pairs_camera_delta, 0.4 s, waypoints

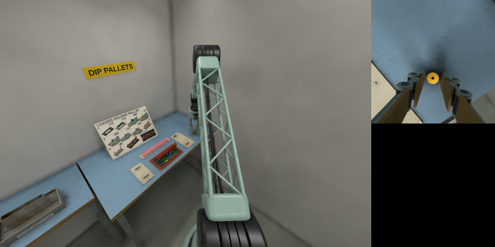R 86 72 1260, 0 83 56, 100 -5 6, 37. Base. Camera 803, 0 -83 -56

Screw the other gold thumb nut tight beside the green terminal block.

position x=+0 y=+4 z=+3 rotation rx=+0.2 ry=+0.0 rz=+0.0 | base forward=+0 left=+0 turn_left=+0.0
